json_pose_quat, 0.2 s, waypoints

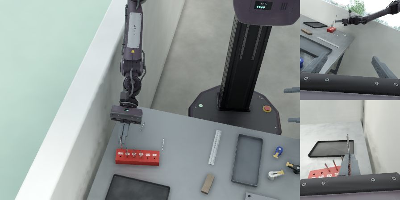R 628 -538 97, 92 -11 -37, -11 -99 1, 3. L 438 79 111, 3 -99 -11, -97 -6 25, 110. Camera 1531 -391 1437, -63 -3 -77, -6 100 1
{"right": {"position": [0.628, -0.538, 0.097], "rotation": [0.034, 0.826, -0.046, 0.561], "gripper": 0.003}, "left": {"position": [0.438, 0.079, 0.111], "rotation": [0.521, 0.597, -0.445, 0.417], "gripper": 0.110}}

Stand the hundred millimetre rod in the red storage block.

{"right": {"position": [0.641, -0.543, 0.084], "rotation": [0.033, 0.798, -0.041, 0.601], "gripper": 0.000}, "left": {"rotation": [0.521, 0.597, -0.445, 0.418]}}
